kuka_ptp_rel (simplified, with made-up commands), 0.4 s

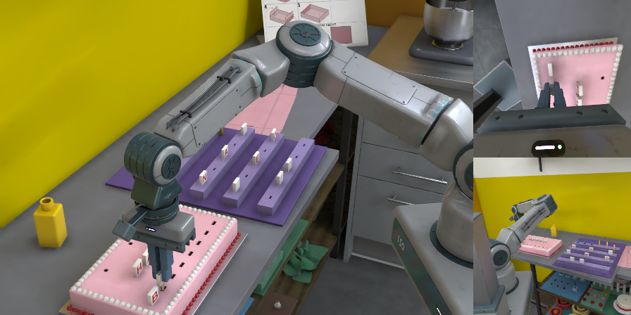R joints -137 -70 -104 93 -70 76 -15, 617 -6 86, 0 0 -100, 86 -51 0, 7. Torso joints 463. Base. Camera 599 847 804, -11 -86 -50, -99 13 0

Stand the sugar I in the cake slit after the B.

PTP_REL {A1 -0.67, A2 -0.78, A3 -2.40, A4 0.23, A5 -0.76, A6 -2.33, A7 0.29}
GRIP(5.4)
